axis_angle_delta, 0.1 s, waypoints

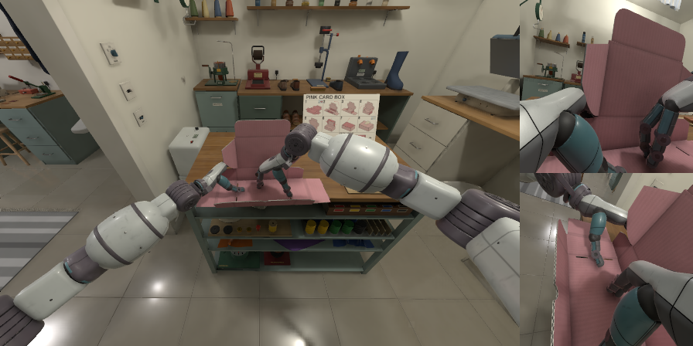R 733 -57 858, -11 -15 -98, 55 81 -18, 119, tips 22 -13 152, 30 127 154, 7 130 156. L 793 86 857, 30 -73 -62, -91 -3 -41, 80, tips 28 -10 153, 29 -110 155, 6 -112 154. Base. Head 0 40. Camera 229 0 1363, 77 0 -64, 0 -100 0

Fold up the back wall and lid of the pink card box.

right position: 0.0 -0.3 2.5; rotation: -0.61 0.65 -0.46 7.3; gripper: 11.9; thumb: 0.0 -0.5 -0.2; index: 0.0 0.7 -0.3; middle: 0.1 0.4 -0.2
left position: 0.2 -0.4 -1.6; rotation: 0.65 -0.73 0.20 1.8; gripper: 9.7; thumb: -2.1 1.7 -0.4; index: 0.0 0.1 0.0; middle: 0.0 0.0 0.0
base: 0.0 0.0 0.0
head: 0.6 -0.1
